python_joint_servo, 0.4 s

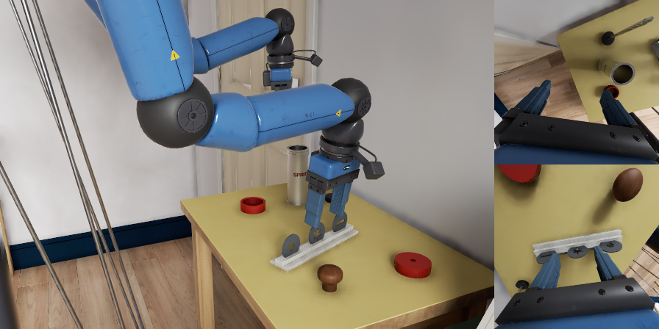R joints -6 7 86 10 -94 -97, 471 -137 78, -4 17 -98, -97 -23 0, 64. L joints -2 26 82 0 -103 145, 599 198 200, 7 -1 -100, -60 -80 -4, 94. Torso joints 830. Camera -35 -749 421, 46 84 -30, 87 -49 -2
right.servo_j([-0.101, 0.124, 1.498, 0.173, -1.640, -1.695])
right.gripper.move(0.064)
left.servo_j([-0.033, 0.447, 1.427, 0.004, -1.806, 2.529])
left.gripper.move(0.094)
torso.move(0.830)

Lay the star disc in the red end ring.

right.servo_j([-0.111, 0.130, 1.409, 0.173, -1.558, -1.697])
